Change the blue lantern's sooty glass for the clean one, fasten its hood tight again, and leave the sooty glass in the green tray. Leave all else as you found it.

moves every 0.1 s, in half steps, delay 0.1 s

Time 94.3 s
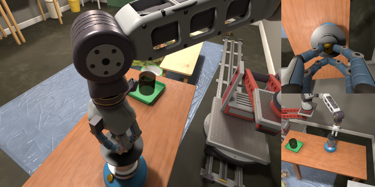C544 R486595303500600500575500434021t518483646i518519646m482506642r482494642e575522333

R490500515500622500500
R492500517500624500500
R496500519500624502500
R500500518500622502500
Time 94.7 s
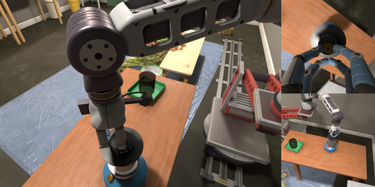C544 R484595306500600500494500400020t519482647i518519646m482506642r482494642e574523334

R504500518498622502500
R508500517498622502500
R512500515500622502500
R515500510500624500500
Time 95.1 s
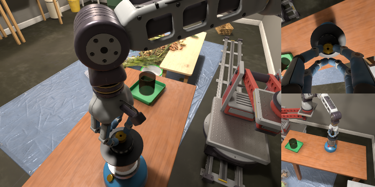C544 R486595310500600500419500442021t519482647i518519646m482506642r482494642e576519336

R517500508500624500500
R517500504500622502500
R518500500500622502500
R518502496500624502500
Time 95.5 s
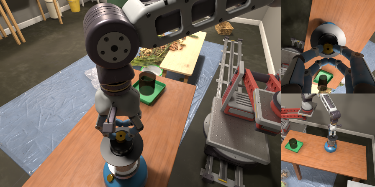C544 R490595310500600500401500516020t519482647i518518646m482506642r482494642e578516337

R515500492500624502500
R513500488500622502500
R509502487500622502500
R506502483500624502500
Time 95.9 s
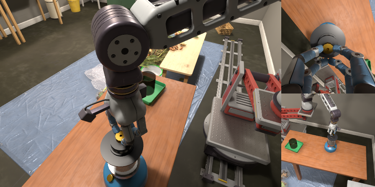C544 R493595308500600500452500587020t518482647i518518646m482506642r482494642e581513336

R502500482500624502500
R498500482500624500500
R494500485498622500500t500510496i500488496m500495498r500505498
R490502485500622502500t500502499i500497499m500499499r500501499
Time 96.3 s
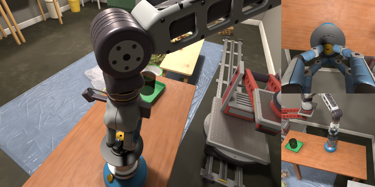C544 R493595304500600499549500587021t518482647i518518646m482506642r482494642e581514334

R488502487500608502500t500499500i500501500m500501500r500499500
R493500493500564500500
R498500498500522500500t500499500m500501500r500499500
Rt500499500i500500499m500501500r500499500
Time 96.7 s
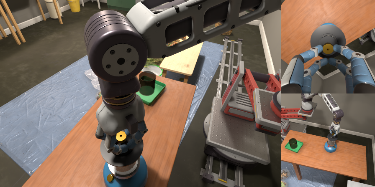C544 R491595302500600500585500552024t518480647i518520647m482508643r482492643e580516333

Rt500496500i500503500m500503500r500497500
Rt500494500i500507500m500511502r500489502
R504500504500472500500t500496499m500513503r500487503
R509500509500426500500i500503500m500512503r500488503
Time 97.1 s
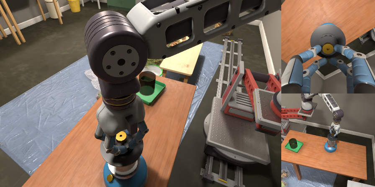C544 R491595302500600500584500554033t518475647i518524646m482513644r482487644e580516333

R510500513500392498500t500501500i500499500m500508502r500492502
R508500515502380498500
R506500517502376498500m500503501
R502498520500376500500
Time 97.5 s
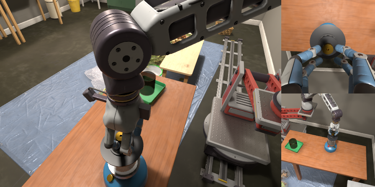C544 R493595305500600500522500598033t518476647i518525646m482523646r482477646e581514335

R496500521500378498500
R492500517500378498500r500499501
R489500513500378498500
R487500514500378500500
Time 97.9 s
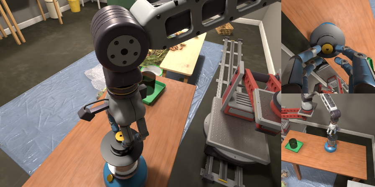C544 R492595309500600500437500578033t518476647i518524646m482524647r482476647e581514336

R483502510500378500500
R481500506500376500500
R482500500502376498500
R481498496502378500500
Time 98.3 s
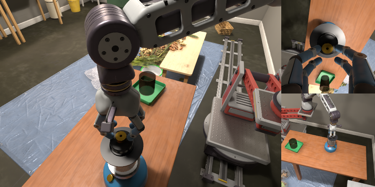C544 R488595311500600500401500487033t518476647i518524646m482524647r482475647e578517337

R483502492500378498500
R485500490500378498500
R486502485500378500500
R492500483500378500500
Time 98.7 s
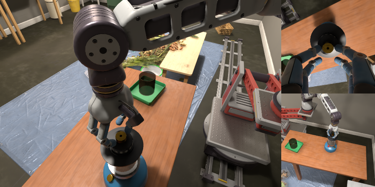C544 R485595308500600500448500415033t518476647i518524646m482524647r482476647e575521336

R496498482502376500500
R498500480502376500500
R502500482500378498500
R506500483500378498500
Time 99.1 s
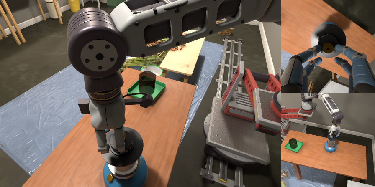C544 R484595305500600500535500406033t518476647i518524646m482524647r482476647e574523334

R512500485500378500500
R515500486500378500500
R517500490502378500500t500504500i500497500m500496500r500504500
R518500496502378500500t500508500i500493500m500493500r500508500
